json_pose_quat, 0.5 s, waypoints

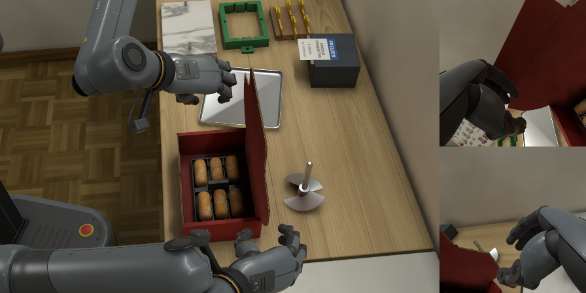R 738 -197 1021, -18 79 -58, 98 21 -1, 40, tips 17 17 124, 26 73 125, 6 74 125, -15 74 121. L 585 37 1062, -1 46 -89, -92 -34 -17, 33, tips 17 -24 124, 26 -73 125, 6 -74 125, -15 -75 121. Base. Camera 760 -611 1774, -14 60 -79, 98 22 -1
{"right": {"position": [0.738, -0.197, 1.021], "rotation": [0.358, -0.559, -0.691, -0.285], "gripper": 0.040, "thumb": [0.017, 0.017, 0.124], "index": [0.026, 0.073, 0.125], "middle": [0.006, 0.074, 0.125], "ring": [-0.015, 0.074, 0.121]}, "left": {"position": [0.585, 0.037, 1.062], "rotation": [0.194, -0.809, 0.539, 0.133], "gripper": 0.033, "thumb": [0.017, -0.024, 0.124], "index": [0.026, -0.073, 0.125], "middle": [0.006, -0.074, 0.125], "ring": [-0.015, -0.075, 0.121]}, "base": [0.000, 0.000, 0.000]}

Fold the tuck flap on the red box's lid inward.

{"right": {"position": [0.741, -0.182, 1.010], "gripper": 0.020, "thumb": [0.016, 0.024, 0.124], "index": [0.026, 0.068, 0.125], "middle": [0.006, 0.069, 0.125], "ring": [-0.015, 0.069, 0.121]}, "left": {"position": [0.613, 0.034, 1.119], "rotation": [0.233, -0.797, 0.526, 0.186], "gripper": 0.021, "thumb": [0.017, -0.026, 0.124], "index": [0.026, -0.067, 0.125], "middle": [0.006, -0.069, 0.125], "ring": [-0.015, -0.068, 0.121]}}
